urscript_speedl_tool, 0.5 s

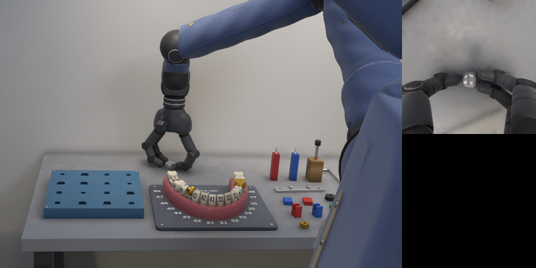R -45 618 1659, 0 100 1, -89 -1 45, 33, tips 0 -28 158, 15 27 160, -15 27 160. Base. Camera 1420, 2 30 95, 100 -7 0

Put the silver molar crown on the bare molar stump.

speedl(in_tool([-0.001, 0.001, -0.001, 0.00, 0.00, 0.00]), a=5)
rq_move(221)
set_thumb([0.000, 0.011, 0.000])
set_index([0.000, -0.014, 0.000])
set_middle([0.000, -0.017, 0.000])
set_base([0.000, 0.000, 0.000])
